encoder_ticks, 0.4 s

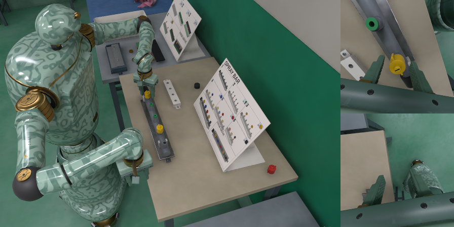R joints 105 70 -91 109 -125 113 -120, 459 -367 156, 0 0 -100, -85 -53 0, 52. L joints 92 44 -90 128 117 -108 12, 385 154 85, 0 0 -100, -96 28 0, 52. Torso joints 278. Base. Camera 668 -858 1023, -12 68 -72, 99 14 -3
3244,2843,1011,3286,631,3339,679,52,3092,2548,1025,3501,3375,815,2185,52,278,0,0,2048

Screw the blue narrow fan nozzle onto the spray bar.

3245,2843,1011,3286,630,3340,679,52,3185,2580,1012,3510,3458,816,2348,52,278,0,0,2048
